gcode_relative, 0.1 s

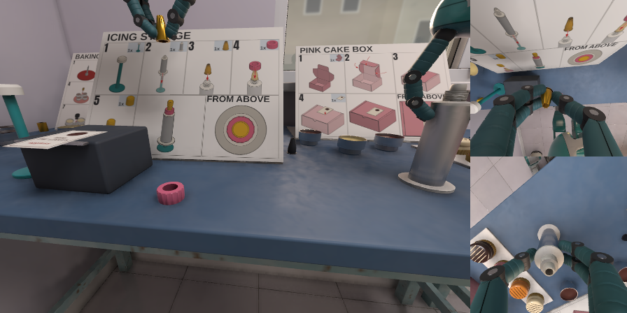R 504 -194 111, -1 0 -100, 42 91 -1, 33, tips 0 -26 145, 12 23 146, -12 25 147. L 496 214 226, 0 0 -100, 1 -100 0, 8, tips 0 12 145, 12 -12 146, -12 -13 146. Base. Camera 187 22 135, 92 23 -33, 24 -97 0

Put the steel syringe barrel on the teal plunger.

T1 G91 G1 X0.3 Y0.6 Z10.7 A0.0 B0.0 C0.0 S17.6
T2 G91 G1 X0.0 Y0.0 Z0.0 A0.0 B0.0 C0.0 S0.0
